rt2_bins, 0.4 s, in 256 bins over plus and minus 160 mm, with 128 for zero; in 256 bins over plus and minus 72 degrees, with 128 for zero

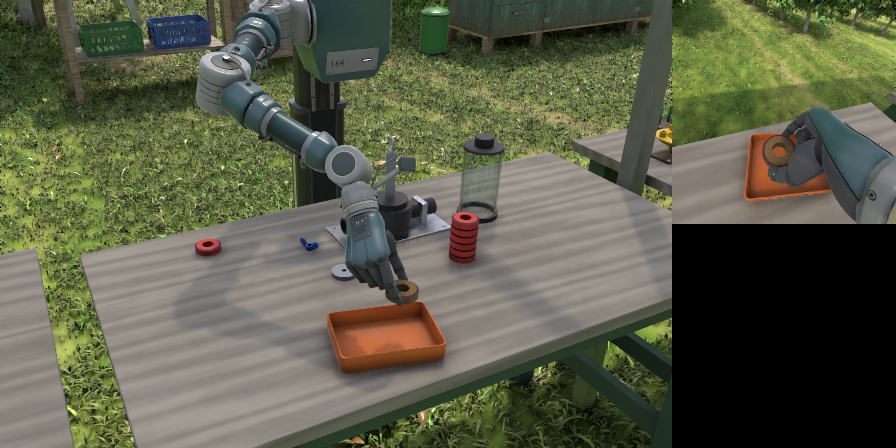R 759 -168 108, 26 40 -88, 84 -54 0, 32, tips 15 14 125, 15 77 126, 7 45 63, -10 42 56, -22 42 51. Base. Camera 1605 -614 738, -82 32 -47, 37 93 -1

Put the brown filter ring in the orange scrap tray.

0 137 125 99 128 128 126 209 128 128 128 128 128 128 128 128 128 128 128 128 128 128 128 128 128 128
